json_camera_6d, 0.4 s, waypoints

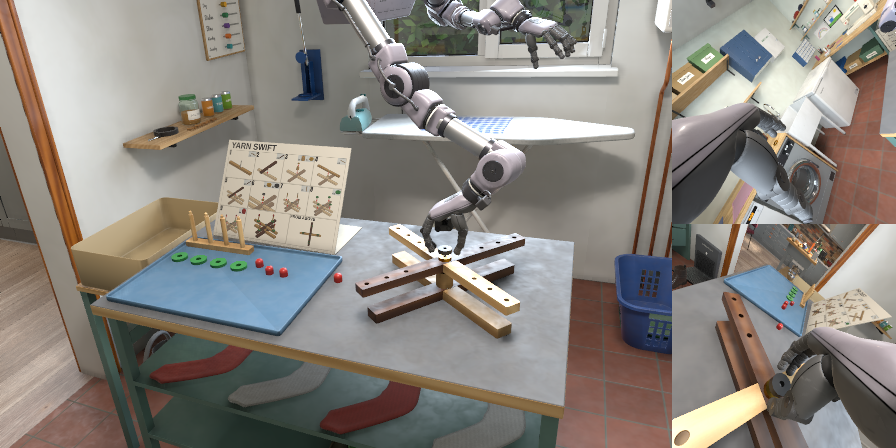R 247 53 1231, 5 91 42, -89 -14 43, 42, tips 15 18 124, 23 74 125, 5 75 126, -11 41 63, -27 39 56. L 633 -488 1603, 42 90 15, -35 1 94, 96, tips 15 12 123, 26 -105 124, 5 -106 125, -16 -106 122, -40 -102 103. Base. Camera 691, -7 -91 -41
{"right": {"position": [0.247, 0.053, 1.231], "rotation": [-0.446, 0.395, -0.803, -0.893, -0.145, 0.426], "gripper": 0.042, "thumb": [0.015, 0.018, 0.124], "index": [0.023, 0.074, 0.125], "middle": [0.005, 0.075, 0.126], "ring": [-0.011, 0.041, 0.063], "little": [-0.027, 0.039, 0.056]}, "left": {"position": [0.633, -0.488, 1.603], "rotation": [-0.838, 0.446, -0.316, -0.350, 0.006, 0.937], "gripper": 0.096, "thumb": [0.015, 0.012, 0.123], "index": [0.026, -0.105, 0.124], "middle": [0.005, -0.106, 0.125], "ring": [-0.016, -0.106, 0.122], "little": [-0.040, -0.102, 0.103]}, "base": [0.000, 0.000, 0.000]}

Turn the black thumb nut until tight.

{"right": {"position": [0.248, 0.054, 1.231], "rotation": [-0.208, 0.414, -0.886, -0.977, -0.040, 0.210], "gripper": 0.041, "thumb": [0.015, 0.018, 0.124], "index": [0.023, 0.075, 0.125], "middle": [0.005, 0.074, 0.125], "ring": [-0.012, 0.040, 0.066], "little": [-0.027, 0.038, 0.059]}, "left": {"position": [0.633, -0.488, 1.603], "rotation": [-0.838, 0.446, -0.316, -0.350, 0.006, 0.937], "gripper": 0.096, "thumb": [0.015, 0.012, 0.123], "index": [0.026, -0.105, 0.124], "middle": [0.005, -0.106, 0.125], "ring": [-0.016, -0.106, 0.122], "little": [-0.040, -0.102, 0.103]}, "base": [0.000, 0.000, 0.000]}
